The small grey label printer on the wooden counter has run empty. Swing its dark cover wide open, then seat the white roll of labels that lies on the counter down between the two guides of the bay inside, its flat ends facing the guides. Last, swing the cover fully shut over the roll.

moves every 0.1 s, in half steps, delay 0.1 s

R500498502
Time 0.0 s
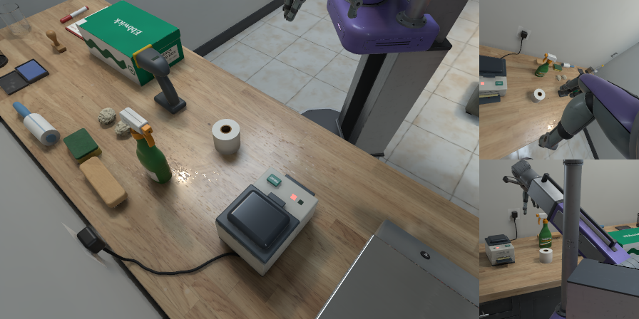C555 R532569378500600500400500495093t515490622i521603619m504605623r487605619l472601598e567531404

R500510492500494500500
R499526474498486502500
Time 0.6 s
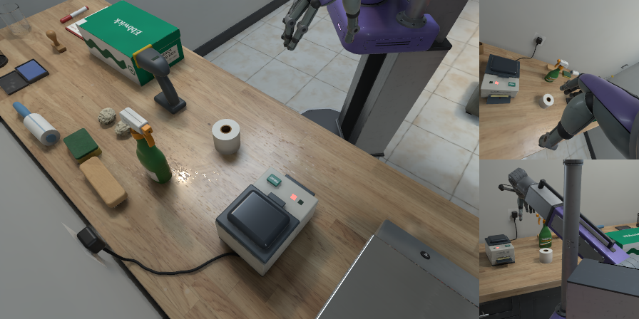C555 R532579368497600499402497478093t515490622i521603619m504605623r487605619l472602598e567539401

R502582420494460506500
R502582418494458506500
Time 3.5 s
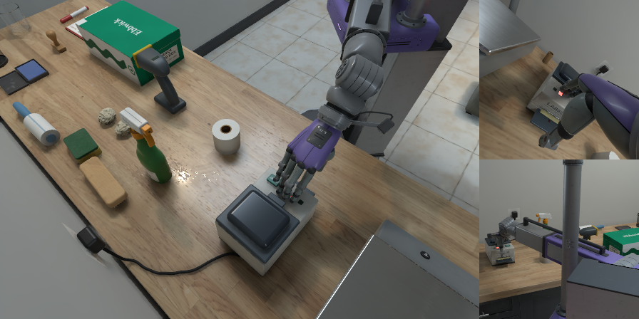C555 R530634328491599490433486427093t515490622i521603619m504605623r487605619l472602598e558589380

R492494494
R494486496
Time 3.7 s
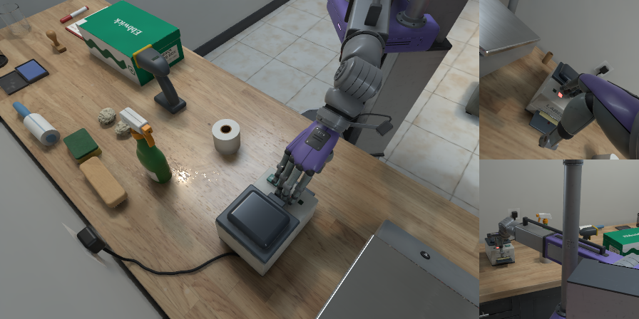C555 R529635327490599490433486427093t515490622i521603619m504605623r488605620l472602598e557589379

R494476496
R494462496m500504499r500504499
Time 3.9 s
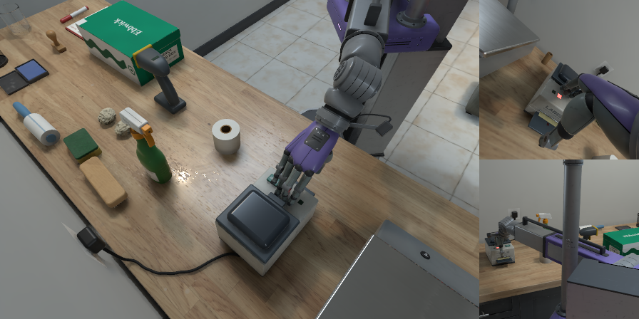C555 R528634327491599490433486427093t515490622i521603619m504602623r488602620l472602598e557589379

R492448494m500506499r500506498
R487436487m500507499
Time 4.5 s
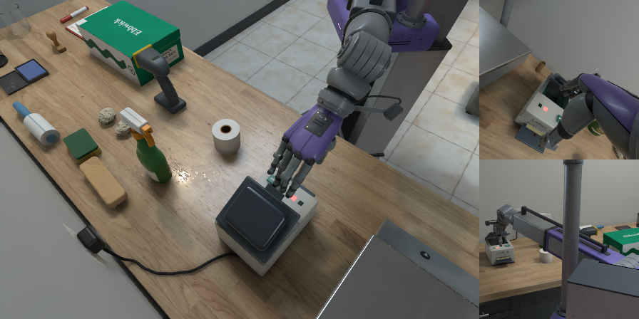C555 R525619323490599490433486427093t515490622i521603619m504603623r488603620l472602598e554576375

R456444456r500499500
R454452454m499500500r500497501
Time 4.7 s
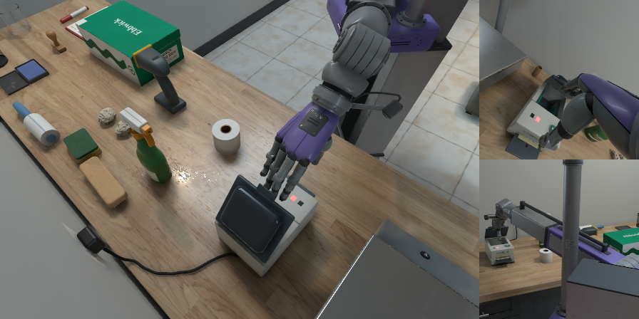C555 R521613319491599490433486427093t515490622i521603619m504609622r487609618l472602598e550571370

R450464448m500497501
R452474448m500496501
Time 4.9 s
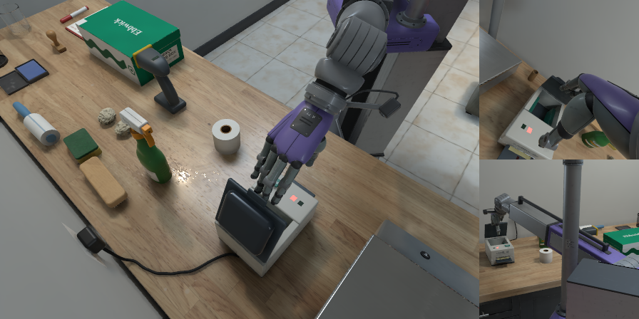C555 R517609314491599490433487427093t515490622i521603619m504610622r487607619l472602598e546567366

R456484452m500496501r500499500
R460490458m500498500
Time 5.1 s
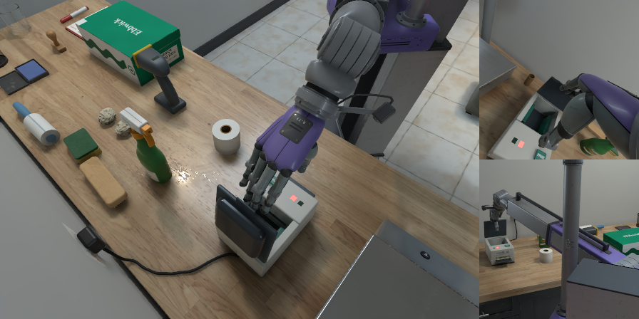C555 R513606310491599490433487427093t515490622i521603619m504608622r487606619l472602598e542564360

R467492468
R477490477
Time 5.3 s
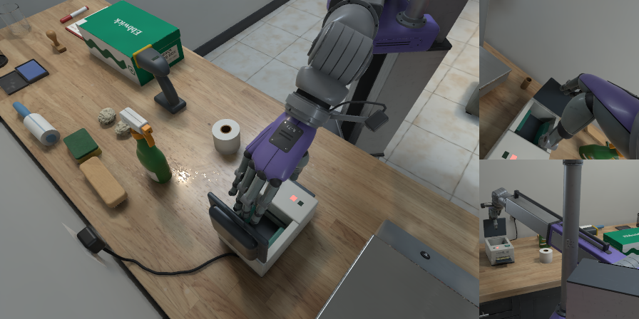C555 R508605305491599490433487427093t515490622i521603619m504605623r487605619l472602598e538563356

R490480492
R502474502
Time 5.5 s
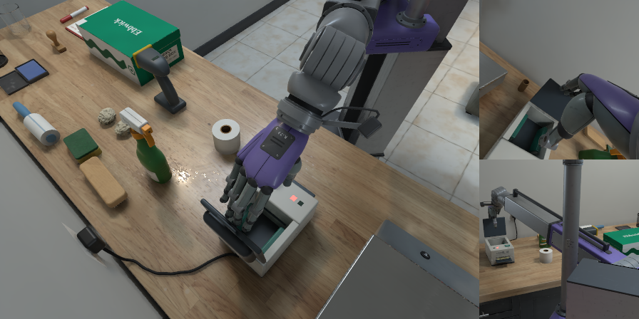C555 R505605302491599490433487427093t515490622i521603619m504605623r487605619l472602598e535563353

R506478508
hold
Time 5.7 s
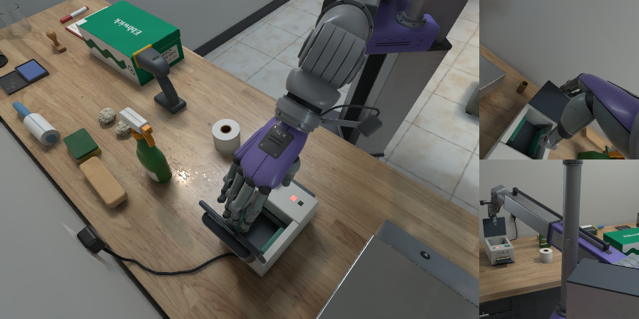C555 R505602302491599490433486427093t515490622i521603619m504605623r487605619l472602598e535561353

hold
hold
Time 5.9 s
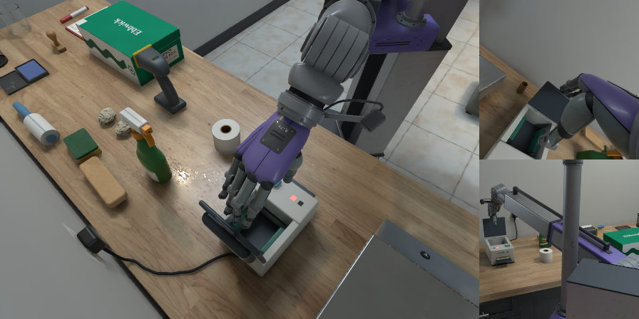C555 R506601302491599490433486427093t515490622i521603619m504605623r487605619l472602598e536560353

R517496527496500496500
R526498555492500490500
R510510589489498481500
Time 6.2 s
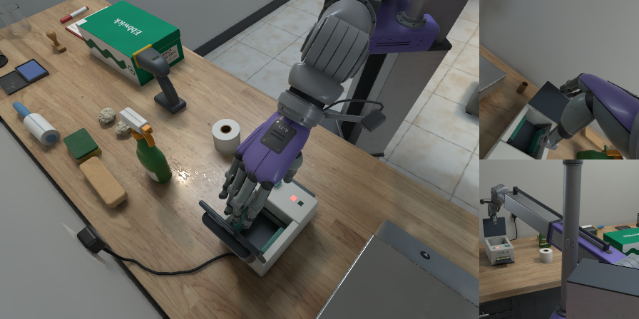C555 R506601303491599489433486427093t515490622i521603619m504605623r487605619l472602598e536560355

R481526605485498473500
R457538616481498469500
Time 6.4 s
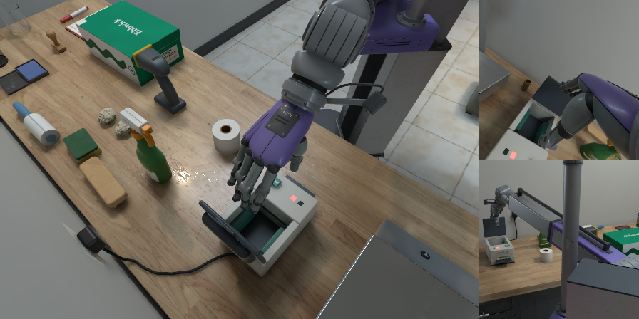C555 R509601308494599487433487427093t515490622i521603619m504605623r487605619l472602598e537561363

R451540618479498467500
R449542618479498467500
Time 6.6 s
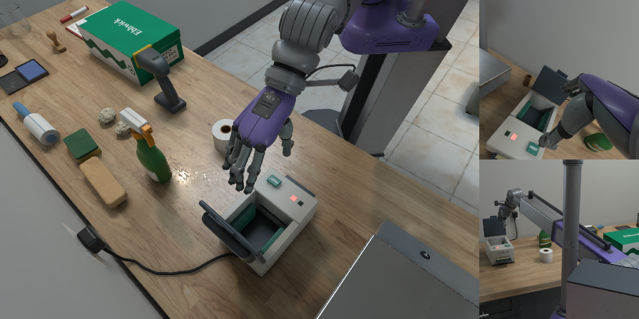C555 R506605321506598480432489427093t515490622i521603619m504605623r487605619l472602598e530564376

R449542618481498467500
R449544618481498469500
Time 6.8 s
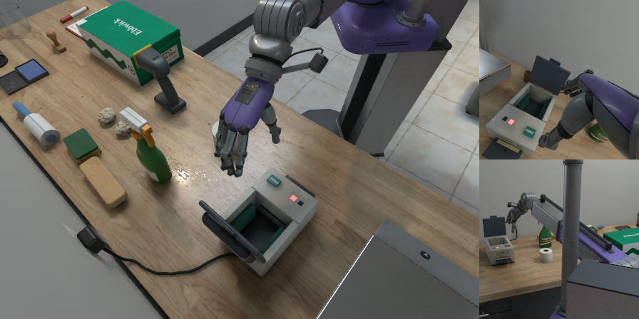C555 R503608329514596475432491427093t515490622i521603619m504605623r487605619l472602598e523569389

R451546616481498469500
R453550614483498471500
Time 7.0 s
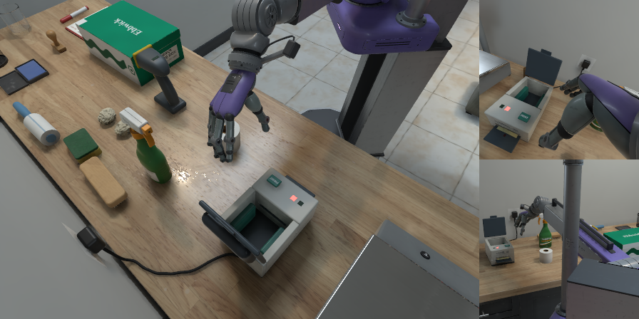C555 R497614342526591468431494427093t515490622i521603619m504605623r487605619l472602598e516574401

R455556612485498473500
R457562606487498477500
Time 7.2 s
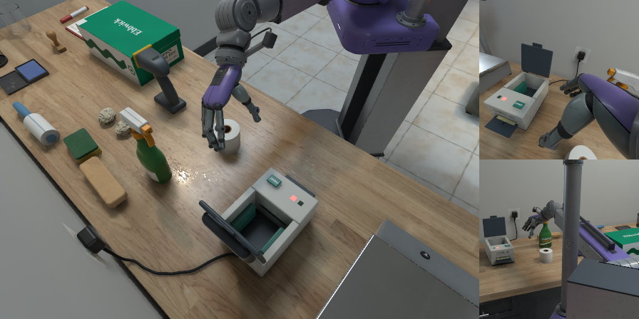C555 R493618353535586462431496427093t515490622i521603619m504605623r487605619l472602598e509581413

R459566600487498479500
R468558583491500484500
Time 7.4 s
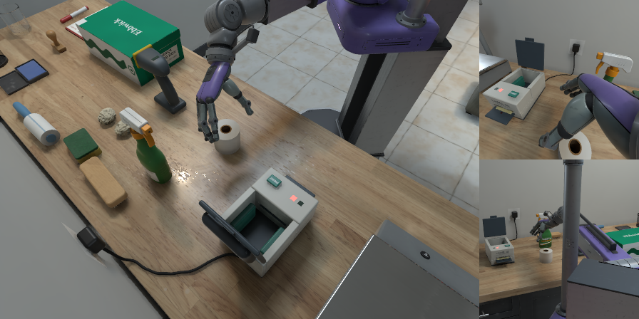C555 R490622360540582459432497427093t515490622i521603619m504605623r487605619l472602598e504587423

R475544561493500488500
R488524536
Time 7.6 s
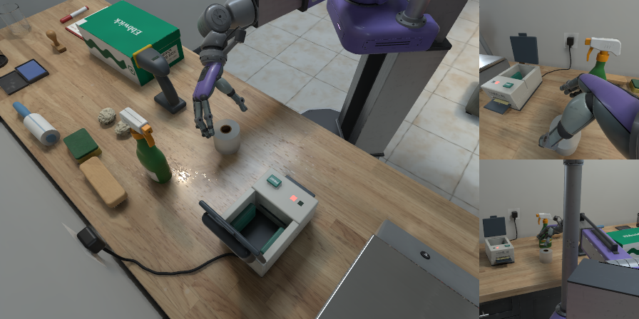C555 R485630371547576455432499427093t515490622i521603619m504605623r487605619l472602598e499594431

hold
R500500504
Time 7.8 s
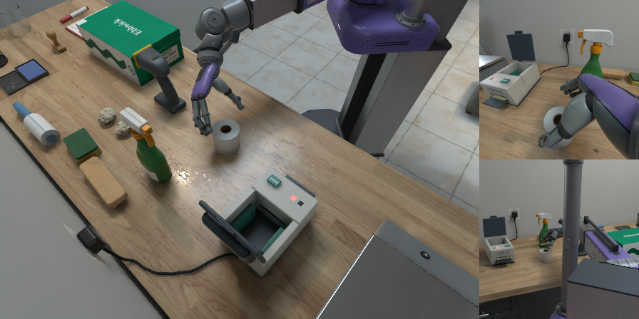C555 R484633374549574454432499427093t515490622i521603619m504605623r487605619l472602598e497598435

hold
hold
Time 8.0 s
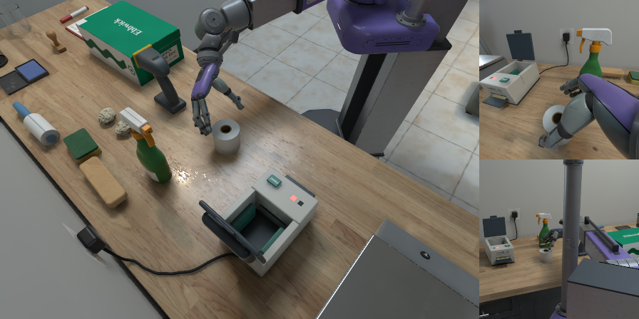C555 R484633375549574454432500427093t515490622i521603619m504605623r487605619l472602598e497598435

R502508502
R502522502t500502500i500499500m500498500r500497500l500499501
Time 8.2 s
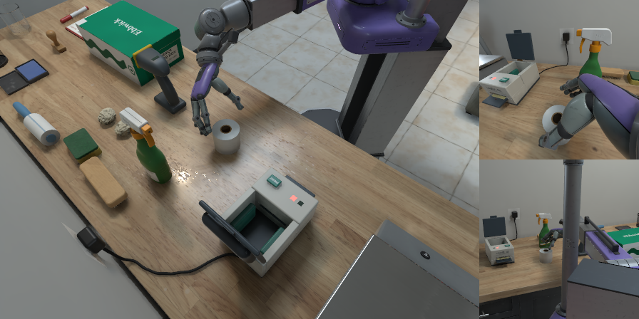C555 R484633375549574454432500427093t515490622i521603619m504605623r487605619l472602598e497598435

R502540502t500505500i500496501m500494500r500494500l500497502
R502550502t500509500i500493502m500491500r500491500l500494503
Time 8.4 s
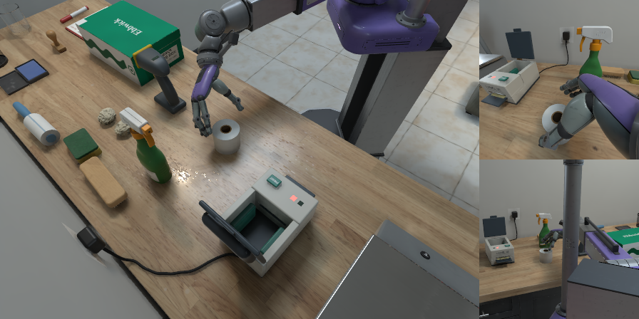C555 R484635375549574454432500427093t515491622i521603619m504605623r487604619l472601599e497599435

R502556502t500510500i500491503m500490500r500490500l500493504
R502554502t500511500m500489500r500490500l501492504
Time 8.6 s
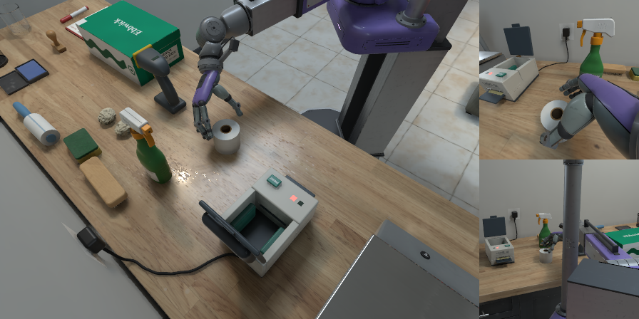C555 R484640375549574454432500427089t515495622i521599620m504600623r487599619l472598600e497603435

R502544500t500511500i500494501m500489500r500495500l501493503
R502530502t500504500i500493501m500495500r500495500l500497501
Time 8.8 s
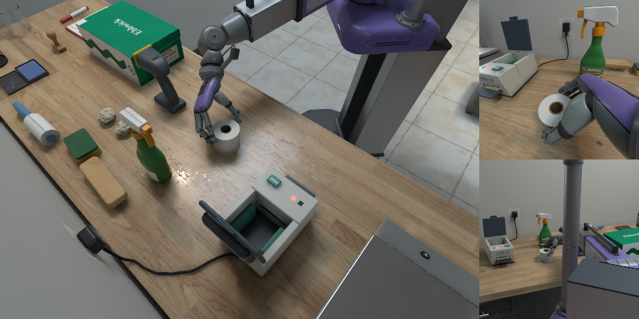C555 R484646375549574454432500427077t515502622i521594622m504593623r487592619l472593603e497608435

R502516502t500498500i500501500m500501500l500497501
Rt500508500i499498500m500498500r500497500
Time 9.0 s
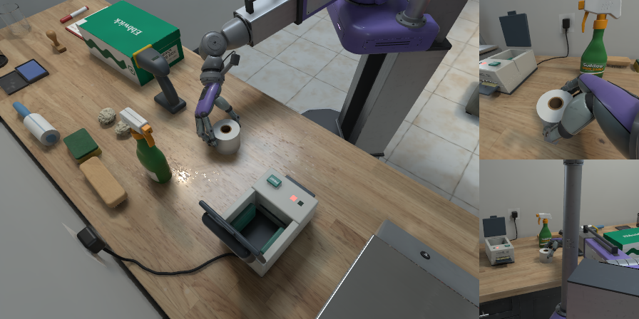C555 R484649375549574454432500427072t516504622i521592622m504589623r487590619l472590604e497611435

Rt500518499i499494501m500495500
Rt500524498i500489502m500493500
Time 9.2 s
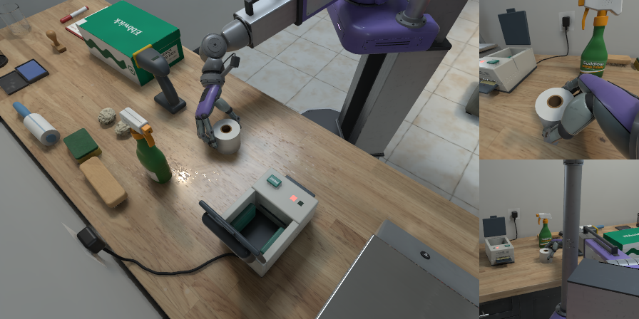C555 R484650375549574454432500427072t516504622i521593622m504589623r487587619l472588605e497612435

hold
R502492500504500504500t500525497i500485502m500490499r500497500l500498501
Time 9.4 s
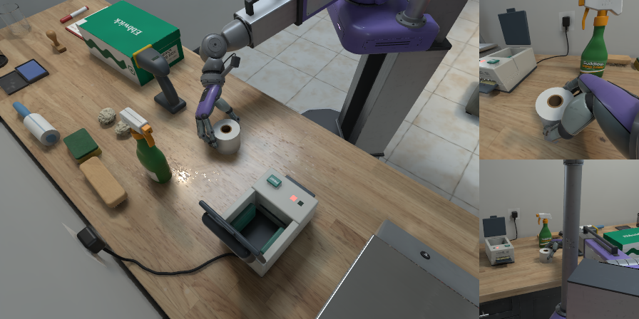C555 R484650375549574454432500427070t516506622i521593622m504589623r488587619l472588605e497612435

R502484498510500510500r500496500l500497501
R502474494517500519500l500497501
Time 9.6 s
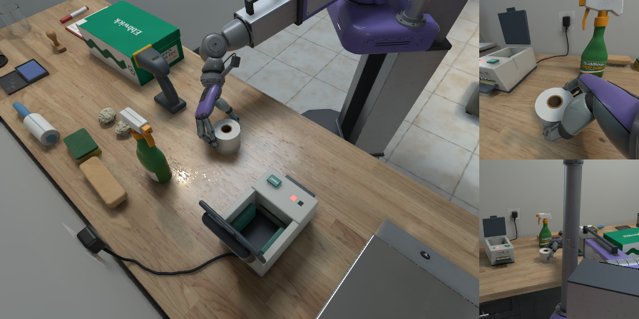C555 R484649375548576456432500427070t515505622i521591622m504587623r488586619l472587605e497611435

R502466492523500525500t502527496i500489501
R504464490527500529500
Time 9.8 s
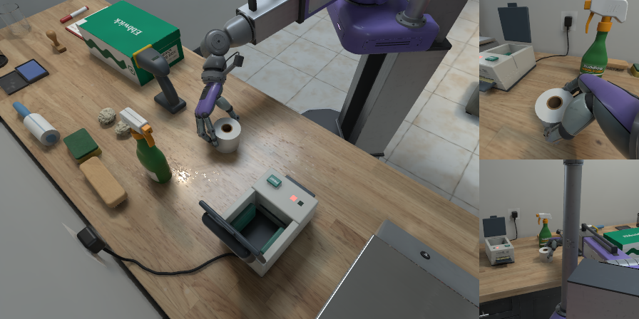C555 R484647374543581460432500427069t513504622i521590623m504587623r487584619l472585606e499608433

R503466488529500531500t504527496m500492499
R503472486529500531500
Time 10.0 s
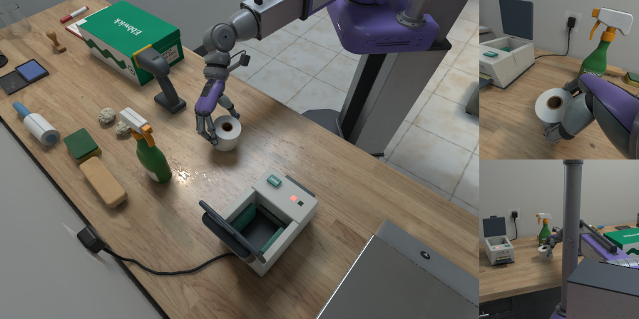C555 R484645374537587466432500427069t513504622i521590623m504587623r487584619l472584606e502602429

R501478484529500533500
R501486484529500533500
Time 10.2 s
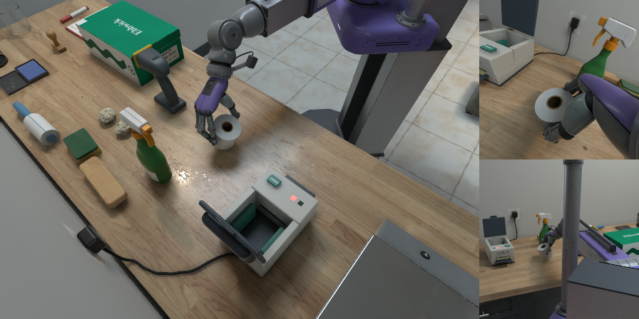C555 R484643373528593475432500427069t515504623i521591623m504587623r487584619l472584606e505597425

R501490482529500533500
R501494482531500531500
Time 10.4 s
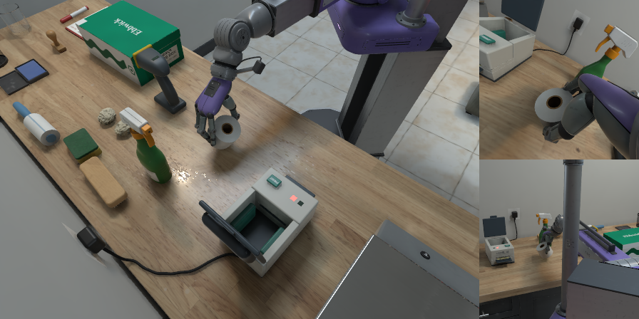C555 R483642371515598486432500427069t515505623i521591623m504587623r487584619l472584606e509594420

R501496482531500531500
R501498482529500531500
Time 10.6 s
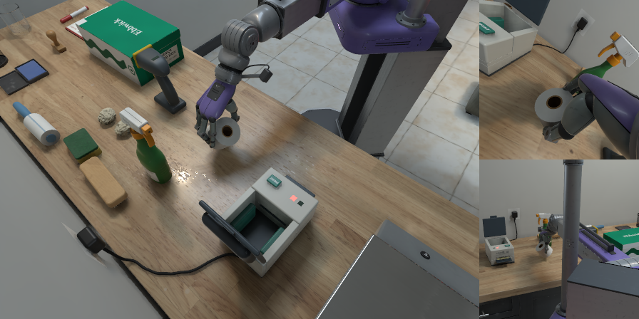C555 R482642370505600496432500427069t515505623i521591623m504587623r487584619l472584606e513592415

R501500482529498531500
R501502482529498531500
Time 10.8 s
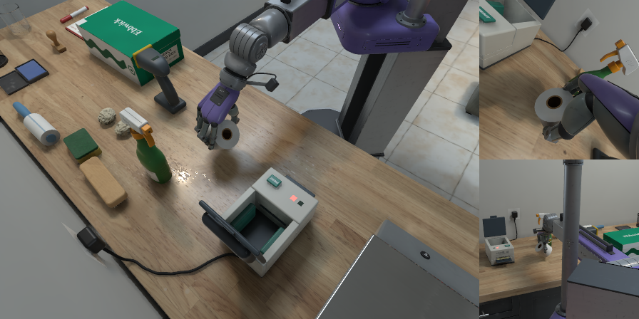C555 R482642368494600505432500427069t516505623i521591623m504587623r487584619l472584606e516592409

R501506482531500531500
R501508482531500533500
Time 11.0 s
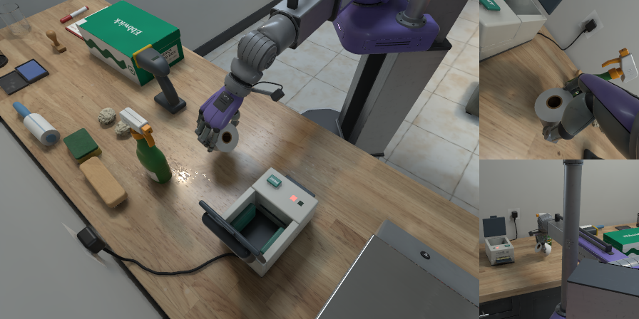C555 R481642367484598515432500427069t516505623i521591622m504587623r488584619l472584606e520592404

R501512484529500533500
R501516486529500531500
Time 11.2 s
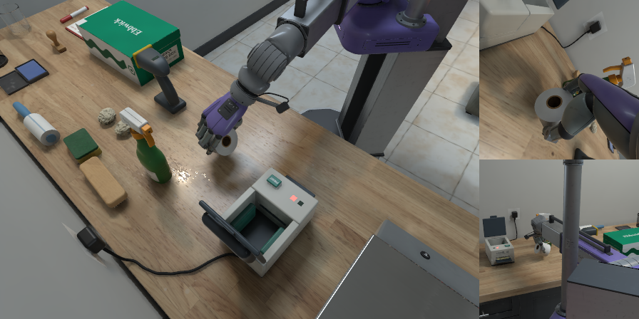C555 R481643365477595523432501427069t516505623i521591622m504587623r488584619l472584606e524594398

R501520488529500531500
R502522490531500531500
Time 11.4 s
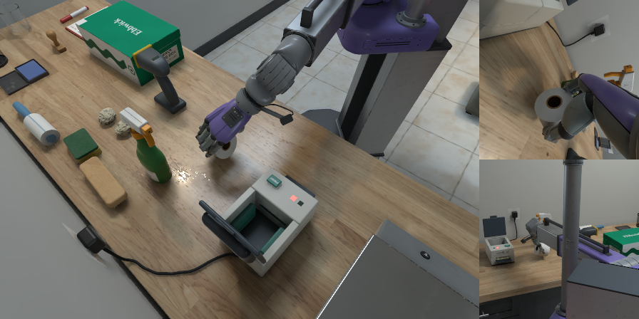C555 R481644364467589531432500427069t516505623i521591622m504587623r488584619l472584606e527597393

R504526490531498531500t500526496
R504524494527500529500t500514499i500494501m500496500
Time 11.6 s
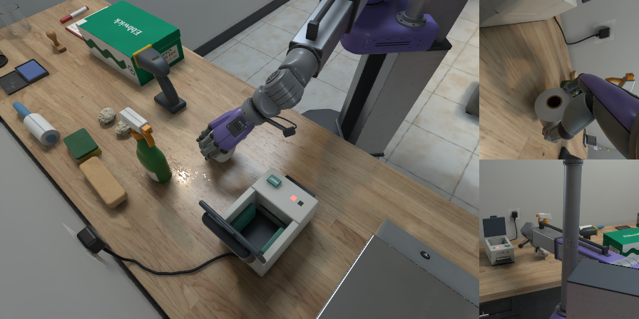C555 R480647363456580541432500427069t516505623i521591622m504587623r488584619l472584606e531601388

R502522496521500523500t500501500i499500500m499500500
R502512498513500515500t500499500i500501500m500501500r500501500l500501500
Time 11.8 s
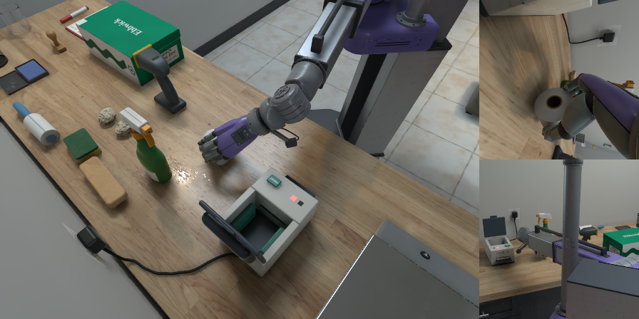C555 R480649363449571548432500427070t516504623i521591622m504587623r488584619l472584606e534607384

hold
R500500502502500502500t500499500i501500500m500501500r500502500l500502499
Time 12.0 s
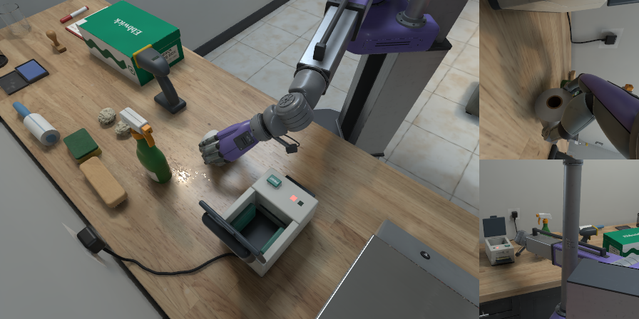C555 R480650362446567551432500427073t516503623i521593622m503588623r488584619l472585606e536610382

Ri500501500m500501500r500502500
R500500502t500496499i500504499m500504500r500505500l500504499
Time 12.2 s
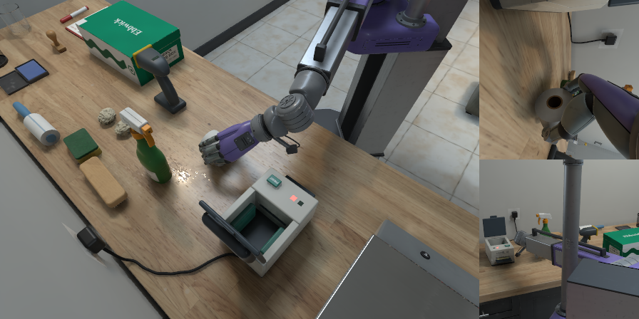C555 R480650362446567551432500427074t516502623i521593622m504589623r487585619l472586605e536610382

hold
hold
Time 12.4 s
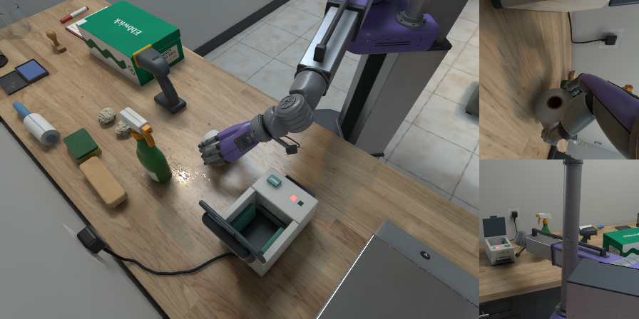C555 R480650362446567551432500427077t516501623i521594622m504590623r487586619l472587605e536611381

Ri500499500
Ri500498501m500501500
